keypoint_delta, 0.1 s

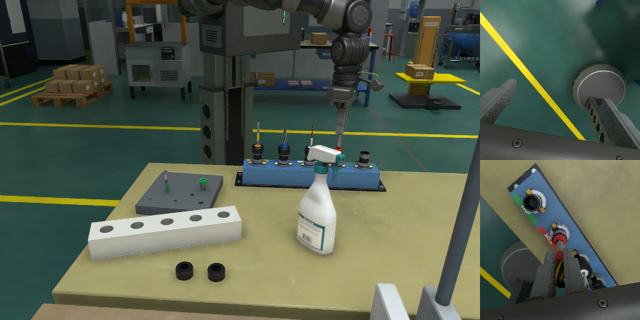R 279 329 989, 0 100 0, -45 0 -89, 11. L 649 62 1520, 0 100 0, -79 0 -61, 110. Base. Camera 503, 0 39 92, 100 0 0

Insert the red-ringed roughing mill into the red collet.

R499514501496500491506500510 L500500500 B500500500
